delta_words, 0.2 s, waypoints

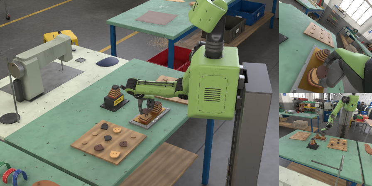R 25 1209 1935, 3 100 -1, 72 -1 70, 43, tips 15 14 124, 24 71 126, 7 74 125, -10 43 56. Base. Camera 1283, 0 49 87, 100 1 0

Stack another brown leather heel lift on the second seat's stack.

R down 17 tipnear 1 cw 1 tipleft 1 close 14t503532492i498481495m499487496r500500500 B500500500
